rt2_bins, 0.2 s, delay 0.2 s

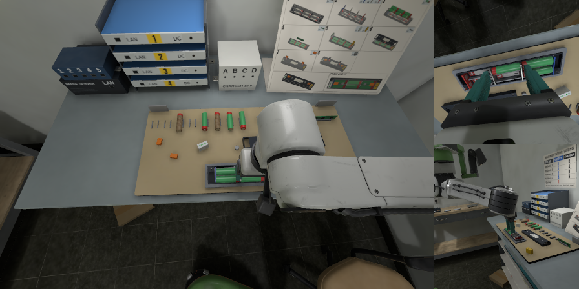R 632 154 53, 0 -1 -100, -32 95 0, 72. Base. Head 18 65. Camera 500 214 472, 40 13 -91, 31 -95 0

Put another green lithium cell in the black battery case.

0 143 150 131 128 128 86 58 128 128 128 128 128
